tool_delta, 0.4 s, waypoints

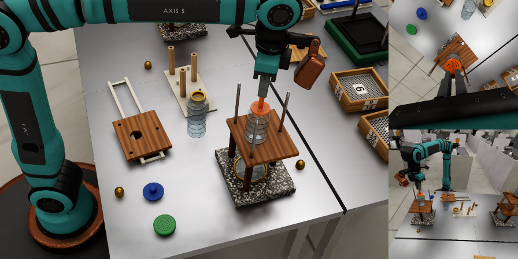R 158 672 723, 0 100 0, 25 0 97, 10. Base. Camera 1008, 0 75 67, 100 0 0

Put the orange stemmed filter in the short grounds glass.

R500500507500499500490
